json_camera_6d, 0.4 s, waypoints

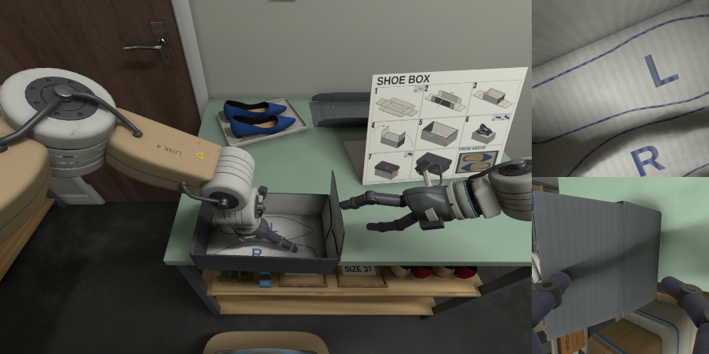R 193 80 489, -67 28 68, 71 49 50, 85, tips 0 -55 145, 0 46 147. L -25 150 624, 10 43 90, 93 29 -24, 126, tips 0 101 126, 0 -103 128. Base. Head 0 50. Camera 1371, 0 -64 -77
{"right": {"position": [0.193, 0.080, 0.489], "rotation": [0.200, -0.825, 0.529, 0.711, 0.494, 0.501], "gripper": 0.085, "thumb": [0.000, -0.055, 0.145], "index": [0.000, 0.046, 0.147]}, "left": {"position": [-0.025, 0.150, 0.624], "rotation": [0.362, -0.855, 0.371, 0.927, 0.287, -0.241], "gripper": 0.126, "thumb": [0.000, 0.101, 0.126], "index": [0.000, -0.103, 0.128]}, "base": [0.000, 0.000, 0.000], "head": [0.001, 0.871]}

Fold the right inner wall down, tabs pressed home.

{"right": {"position": [0.133, 0.092, 0.516], "rotation": [0.141, -0.843, 0.519, 0.858, 0.365, 0.360], "gripper": 0.085, "thumb": [0.000, -0.052, 0.146], "index": [0.000, 0.047, 0.147]}, "left": {"position": [-0.027, 0.158, 0.630], "rotation": [0.373, -0.850, 0.373, 0.924, 0.300, -0.239], "gripper": 0.126, "thumb": [0.000, 0.096, 0.130], "index": [0.000, -0.094, 0.135]}, "base": [0.000, 0.000, 0.000], "head": [-0.001, 0.871]}
